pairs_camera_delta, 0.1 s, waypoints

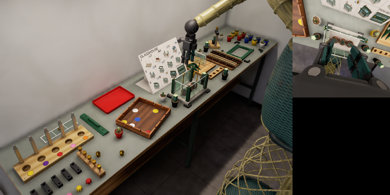R 278 -252 1698, -1 79 61, 70 -44 57, 50. Base. Camera 1134, 0 -79 -62

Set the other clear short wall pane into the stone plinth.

position x=+41 y=-60 z=+69 rotation rx=+0.6 ry=-0.2 rz=-0.4 | base forward=+0 left=+0 turn_left=+0.0
